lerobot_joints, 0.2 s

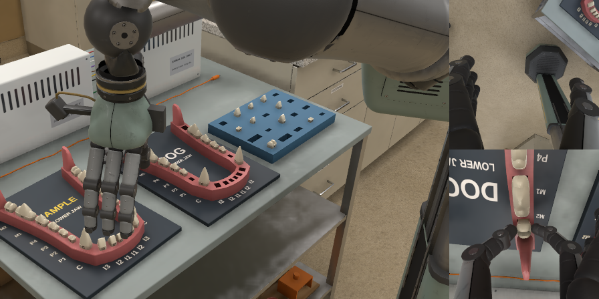R joints 64 20 -88 32 -68 -6 29, 619 -289 63, -4 1 -100, 33 94 0, 19, tips 0 -19 145, 23 94 136, 0 17 147, -23 94 136. L joints 133 60 -129 126 -78 17 -119, 425 318 402, 0 0 -100, 0 -100 0, 126, tips 0 76 145, 23 -74 147, 0 -74 147, -23 -74 147. Torso joints 902. Base. Camera 203 929 882, 13 -83 -54, -98 -18 5
{"right_j1.pos": 64.3, "right_j2.pos": 20.3, "right_j3.pos": -87.5, "right_j4.pos": 32.0, "right_j5.pos": -68.0, "right_j6.pos": -6.0, "right_j7.pos": 29.2, "right_grip.pos": 15, "right_thumb_x.pos": 0.0, "right_thumb_y.pos": -19.0, "right_thumb_z.pos": 145.1, "right_index_x.pos": 23.0, "right_index_y.pos": 93.8, "right_index_z.pos": 135.6, "right_middle_x.pos": 0.0, "right_middle_y.pos": 17.2, "right_middle_z.pos": 146.9, "right_ring_x.pos": -23.0, "right_ring_y.pos": 94.0, "right_ring_z.pos": 136.3, "left_j1.pos": 133.2, "left_j2.pos": 59.7, "left_j3.pos": -128.5, "left_j4.pos": 125.9, "left_j5.pos": -78.2, "left_j6.pos": 16.5, "left_j7.pos": -119.2, "left_grip.pos": 100, "left_thumb_x.pos": 0.0, "left_thumb_y.pos": 75.7, "left_thumb_z.pos": 144.9, "left_index_x.pos": 23.0, "left_index_y.pos": -74.0, "left_index_z.pos": 146.6, "left_middle_x.pos": 0.0, "left_middle_y.pos": -74.0, "left_middle_z.pos": 146.6, "left_ring_x.pos": -23.0, "left_ring_y.pos": -74.0, "left_ring_z.pos": 146.6, "t1.pos": 902.1, "forward.pos": 0.0, "left.pos": 0.0, "turn_left.pos": 0.0}

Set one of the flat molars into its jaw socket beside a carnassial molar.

{"right_j1.pos": 64.4, "right_j2.pos": 20.6, "right_j3.pos": -87.4, "right_j4.pos": 32.7, "right_j5.pos": -68.2, "right_j6.pos": -6.3, "right_j7.pos": 29.5, "right_grip.pos": 16, "right_thumb_x.pos": 0.0, "right_thumb_y.pos": -20.0, "right_thumb_z.pos": 145.1, "right_index_x.pos": 23.0, "right_index_y.pos": 93.6, "right_index_z.pos": 135.6, "right_middle_x.pos": 0.0, "right_middle_y.pos": 18.7, "right_middle_z.pos": 146.9, "right_ring_x.pos": -23.0, "right_ring_y.pos": 94.4, "right_ring_z.pos": 135.5, "left_j1.pos": 133.3, "left_j2.pos": 59.8, "left_j3.pos": -128.5, "left_j4.pos": 126.0, "left_j5.pos": -78.3, "left_j6.pos": 16.5, "left_j7.pos": -119.2, "left_grip.pos": 100, "left_thumb_x.pos": 0.0, "left_thumb_y.pos": 75.7, "left_thumb_z.pos": 144.9, "left_index_x.pos": 23.0, "left_index_y.pos": -74.0, "left_index_z.pos": 146.6, "left_middle_x.pos": 0.0, "left_middle_y.pos": -74.0, "left_middle_z.pos": 146.6, "left_ring_x.pos": -23.0, "left_ring_y.pos": -74.0, "left_ring_z.pos": 146.6, "t1.pos": 902.2, "forward.pos": 0.0, "left.pos": -0.1, "turn_left.pos": 0.0}
